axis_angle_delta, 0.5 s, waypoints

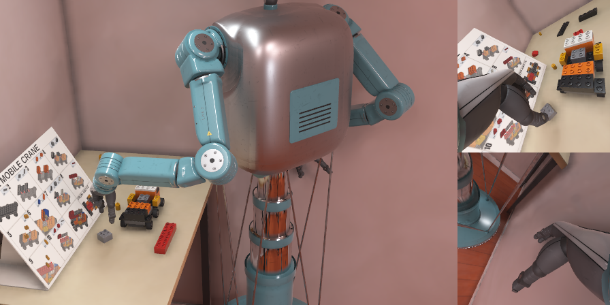R 93 -275 -11, -28 -30 -91, 87 33 -38, 96, tips 15 -12 123, 21 106 124, 4 106 125. L 148 496 84, 0 -2 -100, -100 -2 0, 32, tips 16 -14 125, 15 -78 125, 6 -43 74. Base. Camera -1194 1030 982, 72 -52 -45, -59 -81 -1

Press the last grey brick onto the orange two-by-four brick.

right position: 0.0 0.0 0.0; thumb: 0.0 0.0 0.0; index: 0.0 0.0 0.0
left position: -1.7 3.1 -2.4; rotation: 0.04 0.01 1.00 9.2; gripper: 2.6; thumb: 0.0 -0.2 0.0; index: 0.0 0.2 0.0; middle: 0.0 0.0 0.0
base: 0.0 0.0 0.0
